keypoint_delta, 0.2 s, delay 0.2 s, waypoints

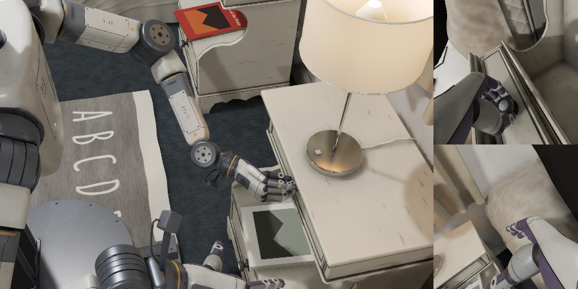R 51 771 396, 46 59 66, 80 4 -59, 96, tips 15 -12 123, 21 106 124, 4 106 125, -13 107 122, -28 104 102. L 185 1057 770, 97 14 21, -22 0 98, 16, tips 16 -32 123, 22 -65 126, 4 -61 125, -12 -58 122, -28 -88 110. Camera 1096, 0 76 65, 100 0 0

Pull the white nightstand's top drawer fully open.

R498499500501500500501500500 L473500493504500483497500513t503474490i498519494m500508496r500500500l501499499
